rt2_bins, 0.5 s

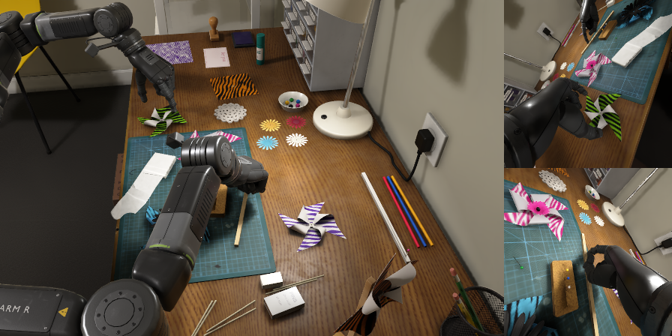R 636 22 765, 0 0 -100, 77 64 0, 0, tips 33 78 94, 29 110 121, 5 40 64, -10 37 59, -22 38 55. L 489 351 811, 3 0 -100, -74 67 -2, 55, tips 15 1 125, 15 -94 125, 6 -44 74, -10 -40 66, -21 -39 59. Camera 520 -628 1454, 16 72 -68, 98 -22 0

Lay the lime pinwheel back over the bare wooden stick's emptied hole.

0 127 128 128 128 128 128 255 128 128 128 128 128 128 128 128 128 128 128 128 128 128 128 128 128 122 128 119 126 110 128 128 128 128 128 128 128 128 128 128 128 128 128 128 128
